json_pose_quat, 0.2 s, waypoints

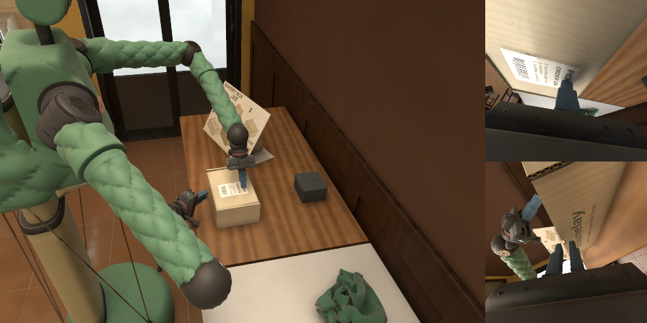R 458 -122 904, 83 51 -21, -26 3 -97, 13. L 622 -142 920, -7 -49 -87, 99 -13 0, 0. Base. Camera 199 -1155 1895, 30 73 -61, 93 -37 1
{"right": {"position": [0.458, -0.122, 0.904], "rotation": [0.571, -0.646, 0.433, -0.262], "gripper": 0.013}, "left": {"position": [0.622, -0.142, 0.920], "rotation": [0.170, 0.727, 0.636, -0.195], "gripper": 0.000}, "base": [0.000, 0.000, 0.000]}

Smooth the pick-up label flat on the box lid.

{"right": {"position": [0.463, -0.122, 0.887], "rotation": [0.560, -0.622, 0.418, -0.354]}, "left": {"position": [0.622, -0.142, 0.916], "rotation": [0.169, 0.728, 0.636, -0.193]}}
